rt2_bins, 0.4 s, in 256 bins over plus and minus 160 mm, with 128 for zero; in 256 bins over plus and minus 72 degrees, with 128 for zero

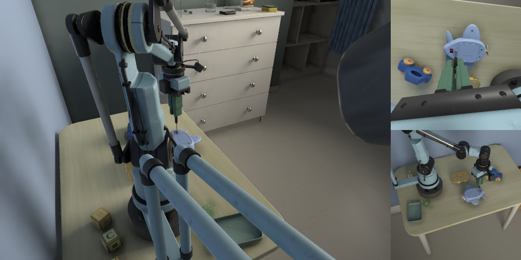R 150 252 144, 0 0 -100, 27 -96 0, 9. Camera -97 -412 526, 36 76 -54, 90 -44 -1

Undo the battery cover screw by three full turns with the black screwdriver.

0 128 129 128 127 128 47 243
